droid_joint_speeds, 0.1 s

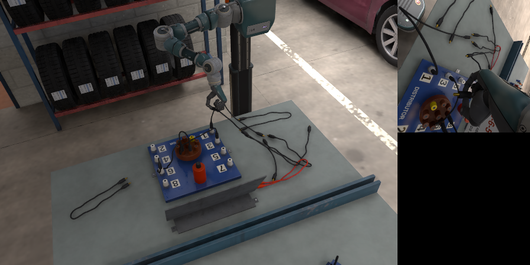R joints 67 84 -77 116 69 -66 -42, 450 -394 201, 17 -63 -76, 36 76 -54, 1, tips 12 36 105, 20 60 107, 7 45 62, -10 43 56, -22 42 51. Torso joints 859. Base. Camera 1709 -775 1283, -71 17 -68, 32 94 -9

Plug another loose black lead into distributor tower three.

[-0.10, 0.01, -0.02, 0.19, -0.78, 0.04, 0.92, 1.00, 0.000, 0.000, 0.000, 0.000, 0.000, 0.000, 0.000, 0.000, 0.000, 0.000, 0.000, 0.000, 0.000, 0.000, 0.000, 0.000, 0.000, 0.000, 0.00]
